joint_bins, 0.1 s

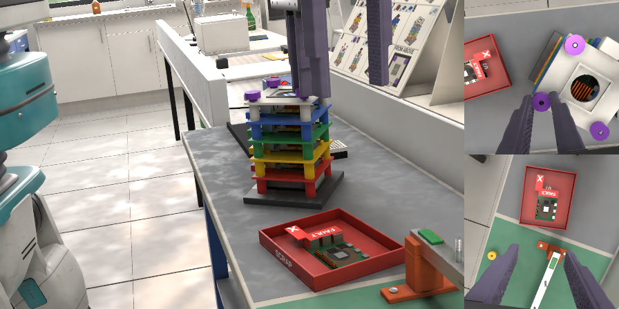R joints 106 29 -103 55 105 -94 90, 601 -265 249, 0 0 -100, 91 42 0, 64. L joints 93 -5 -85 45 89 -95 65, 564 -21 196, 0 0 -100, -27 96 0, 23. Torso joints 383. Base. Camera 510 -901 379, -7 95 -30, 99 4 -11

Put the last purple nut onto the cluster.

128 128 128 128 128 128 128 127 127 129 130 130 126 127 83 38 128 128 128 128
